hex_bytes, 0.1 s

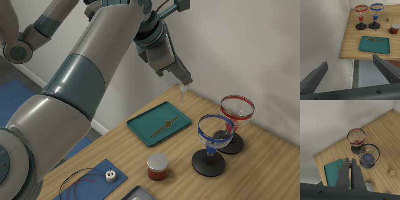R 87 400 561, 49 82 30, 17 25 -95, 7. L -84 488 947, 68 61 -41, -53 1 -85, 128. Camera 690, 0 65 76, 100 0 0

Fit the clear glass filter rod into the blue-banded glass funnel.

8558BB8117E97F66B7FFF800800800800800800000
